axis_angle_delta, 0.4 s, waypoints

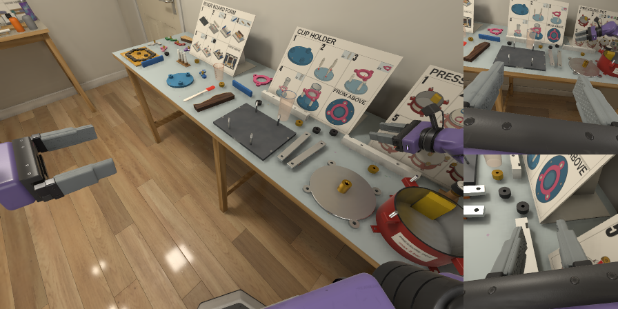R 466 -631 98, 86 16 -49, 33 -90 28, 42. L 411 141 295, 41 -89 -20, -91 -41 -2, 94. Base. Head -16 49. Camera 125 -21 548, 63 -18 -75, -27 -96 0

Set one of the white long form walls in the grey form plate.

right position: -4.0 -0.6 -1.8; rotation: 0.74 0.55 0.39 16.9
left position: 0.0 0.0 0.0
